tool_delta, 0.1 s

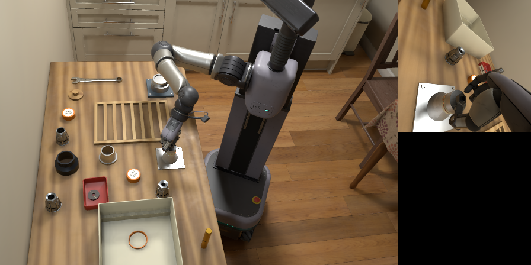R 43 1091 864, 0 100 0, -55 0 -83, 16, tips 14 19 91, 14 59 91, 5 37 62, -8 33 56. Base. Camera 1164, 10 75 65, 99 -13 0

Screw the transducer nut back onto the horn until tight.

R500500501500500500493t501505500i501495500m500500500r500500500 B500500500
